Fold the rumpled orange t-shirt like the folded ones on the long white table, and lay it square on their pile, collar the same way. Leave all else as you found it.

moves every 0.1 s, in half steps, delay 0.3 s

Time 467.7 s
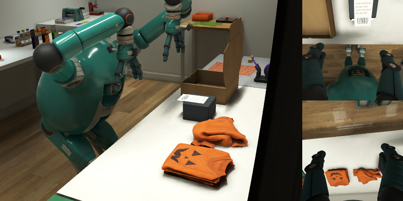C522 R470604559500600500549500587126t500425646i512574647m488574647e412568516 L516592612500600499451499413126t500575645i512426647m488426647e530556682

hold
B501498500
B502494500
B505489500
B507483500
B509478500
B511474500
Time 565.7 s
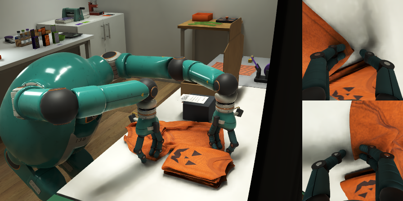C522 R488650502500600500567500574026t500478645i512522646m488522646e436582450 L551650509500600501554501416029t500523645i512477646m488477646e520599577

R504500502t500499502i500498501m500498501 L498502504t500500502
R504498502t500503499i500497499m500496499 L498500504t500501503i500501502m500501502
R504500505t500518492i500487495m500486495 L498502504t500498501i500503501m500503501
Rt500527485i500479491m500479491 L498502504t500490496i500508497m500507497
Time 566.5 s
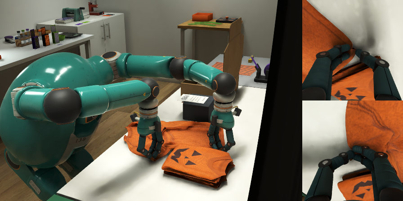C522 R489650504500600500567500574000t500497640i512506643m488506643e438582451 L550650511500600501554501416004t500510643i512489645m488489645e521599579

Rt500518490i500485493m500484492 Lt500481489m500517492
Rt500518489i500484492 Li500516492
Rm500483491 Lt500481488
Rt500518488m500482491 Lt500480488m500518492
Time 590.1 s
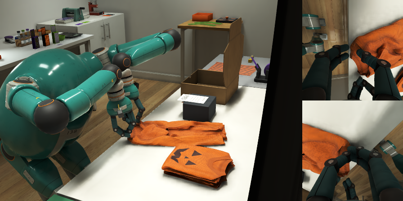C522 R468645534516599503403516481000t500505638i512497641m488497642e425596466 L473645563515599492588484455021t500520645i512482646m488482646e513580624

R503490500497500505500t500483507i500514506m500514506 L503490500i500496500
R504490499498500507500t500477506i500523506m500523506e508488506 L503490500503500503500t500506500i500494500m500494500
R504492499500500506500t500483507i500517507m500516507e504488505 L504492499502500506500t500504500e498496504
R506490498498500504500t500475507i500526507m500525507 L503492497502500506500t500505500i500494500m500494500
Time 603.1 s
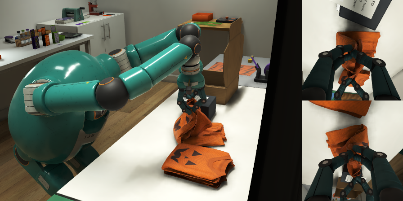C522 R528621530506599516401504514000t500495641i512508645m488508645e466586480 L531621561503600491599496489000t500504642i512492645m488493645e531579639

R517510501502500499500 L518508503
R519510497502502499500 L521510500502498499500
R522514495500504500500 L524514498
R524516491 L525516495500498500500
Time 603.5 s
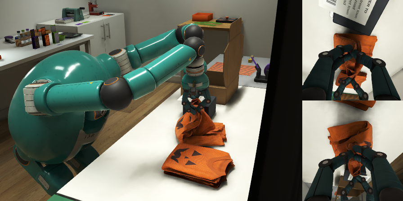C522 R532623533508598518401505514000t500495641i512508645m488508645e468588483 L535623563504599491599495489000t500504642i512492645m488493645e531580642

R525516489501502502500 L526516494500496500500
R525516489 L525516492
R525516489500502500500 L524516491502498499500
R524516488 L523516493502498499500
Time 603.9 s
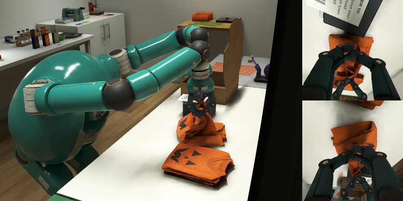C522 R537626532508598518401505517000t500495641i512508645m488508645e470590485 L541626563504600491599495491000t500504642i512492645m488493645e532582641

R521516490500502500500 L522514495
R518516490 L519514495501498502500
R518514490 L519516495
R518514490499502498500 L519516495
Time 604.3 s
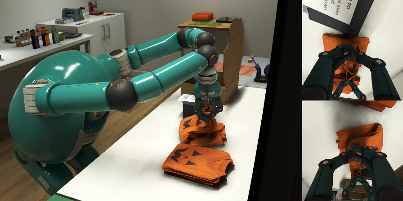C522 R542629529507598518402504518000t500495641i512508645m488508645e472591489 L546629561505600492600495493000t500504642i512492645m488493645e533583638

R518514490 L517514496
R516514491 L517514496501498502500
R515514493 L515514496
R513514494500502500500 L515514496
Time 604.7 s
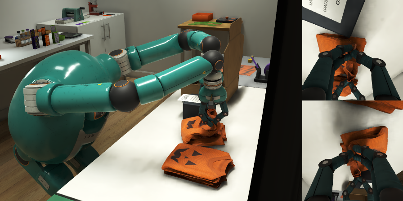C522 R546633527508598518402505519000t500495641i512508645m488508645e473593491 L550633560504600493600496493000t500504642i512492645m488493645e534585636

R513514494 L513512497501500502500
R512514495501500502500 L513512497
R512512495 L513512497501500502500
R510512497498500501500 L512512498e500498494
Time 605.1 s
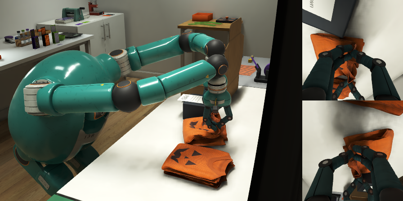C522 R549636526508598518402504520000t500495641i512508645m488508645e475594494 L554636559503600494600497494000t500504642i512492645m488493645e534587634

R510510497498500501500 L509512498500500503500
R509510498 L509510498
R509510498 L509510498
R509510498 L509510498501500502500
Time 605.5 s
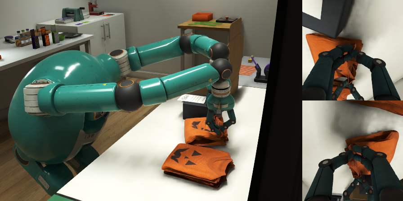C522 R552638525507598518402503520000t500495641i512508645m488508645e476595499 L556638559501600495600498494000t500504642i512492645m488493645e535587633

hold
hold
hold
hold
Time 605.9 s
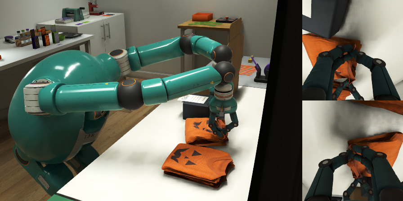C522 R554641524507598518402503520000t500495641i512508645m488508645e477596501 L558641558500600495600500494000t500504642i512492645m488493645e535588632

hold
R500500500501500502500
hold
hold
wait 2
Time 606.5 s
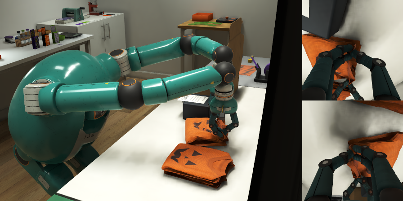C522 R554640524506598519402502520000t500495641i512508645m488508645e477596502 L558641558500600495600500494000t500504642i512492645m488493645e535588632

R502504499499500498500 L500504500499500498500
R502508499499500496500 L503508500499500496500
R502508499499500496500 L504508502499500496500
R503506497499500496500t500521488 L504506502499500496500
R506504498499502496500t500515493i500487494m500486494 L504502502499500496500t500486492i500515493m500513494
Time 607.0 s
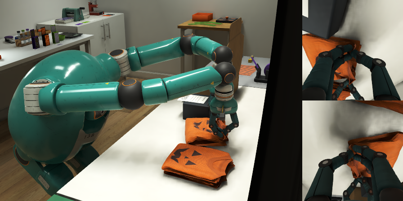C522 R554641524508598518402504520000t500495641i512508645m488508645e477596500 L558641558501600495600499494000t500504642i512492645m488493645e535589632

R506502498499502496500t500499500i500499499m500499499 L506500500499500496500t500501500i500502499m500501499
R506500498498500494500t500489503i500507501m500507501 L507500499500500494500t500512503i500494501m500492501
R507498496498500494500t500488504i500508502m500508502 L508500501500500494500t500513504i500493502m500491502
R509498498498500494500t500483504i500512502m500513502 L508498501498500494500t500518503i500487501m500486502
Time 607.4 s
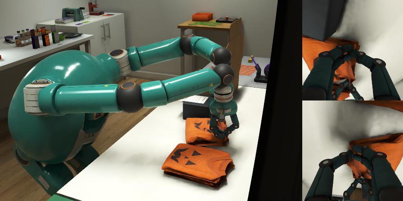C522 R555642524511598517402507520000t500495642i512509645m488508645e476597498 L559642558504600494600495494000t500504642i512491645m488493645e535589633

R509498498498500494500t500493501i500506501m500507501 L510498499498498494500t500508501i500494500m500494501
R510498497498500494500t500492500i500508500m500508500 L510500499500498494500t500508500i500491500m500492500
R510500497499500496500 L509500498500500494500i500495500m500495500
R506500500500500497500 L507500499
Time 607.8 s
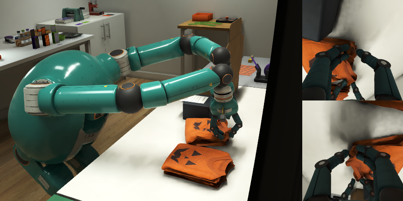C522 R557642523515598516403512520023t500479646i512519647m488519647e476597497 L561642559509599493599491495023t500521645i512481646m488481647e535588634

hold
hold
hold
hold
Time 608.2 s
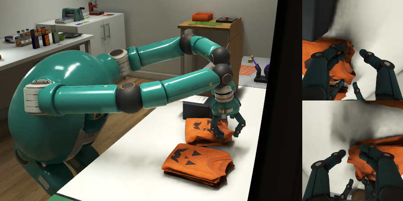C522 R558642523518597515403514520032t500475646i512524647m488524647e476597497 L563642558511599493599488495032t500525645i512477646m488476647e535588633

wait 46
R506500498499500496500t500499500i500501500m500501500e499492496 L506500500500500497500i500499500m500499500
R513498497499502493500i500502500m500502500 L513500500498500494500t500501500i500498500m500498500
R516498497498502491500t500499500 L516500497498500494500
R519500497496500493500t500498500m500502500 L519500497499500493500t500502500i500498500m500498500
R519502495496500493500i500501500 L519500497499500493500
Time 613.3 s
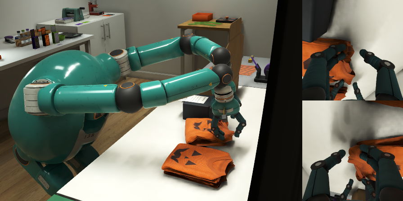C522 R560641523520597515404517521033t500474646i512525647m488524647e476596497 L564642558513599493599486495033t500526645i512476646m488476647e535588634

R519500497498502491500t500498500i500501500m500502500 L519498497500500494500t500502500i500498500m500498500
R519500497499502493500i500501500m500501500 L520500496500500494500
R520500499499500493500t500499500i500502500m500502500 L520500496499500493500t500502500i500498500m500498500
R519498497498500491500m500501500 L520500499499500493500t500501500
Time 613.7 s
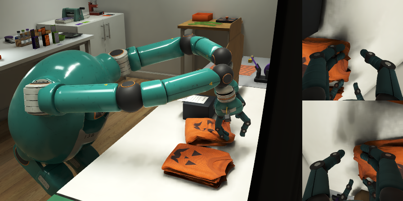C522 R564641522526596513405523521037t500472646i512526647m488526647e476596498 L569642558518598493598482495037t500527645i512474646m488474647e535589633

R517498499498500491500 L517498499498500494500
R516494497499500493500 L516494497499500496500
R514490498499500496500 L516490497
R513484500499502496500 L513484497500500497500
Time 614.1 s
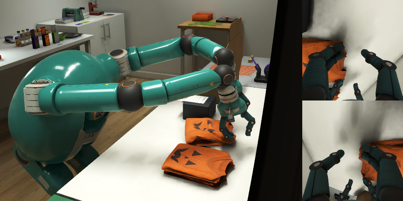C522 R568641521532594512407529521039t500471646i512528647m488528647e477597500 L573641557523597492597477495040t500529645i512472646m488472647e535589632

R510482499499502496500 L510482499
R506486498 L506488500499500498500
hold
L500500500
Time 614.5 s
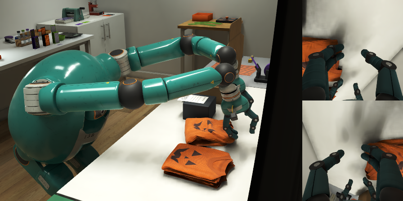C522 R571638521535593511408532522039t500471646i512528647m488528647e477595503 L576638557524597492597475495040t500529645i512472646m488472647e535588631

hold
hold
R497490500501500502500t500499500m500501500 L497490500t500501500
R496480498503500503500i500501500 L496478501500502503500i500499500m500499500
R492472499504500505500t500499500 L491470502498502504500
